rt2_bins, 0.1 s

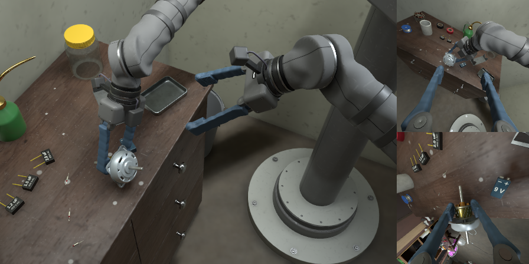R 760 15 59, 36 28 -89, -79 -40 -45, 42. L 580 85 252, 60 -49 -63, -54 -83 13, 99. Camera 826 583 884, -27 -55 -79, -91 41 2

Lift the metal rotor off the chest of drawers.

0 124 126 138 138 137 130 188 135 122 129 123 119 123 51
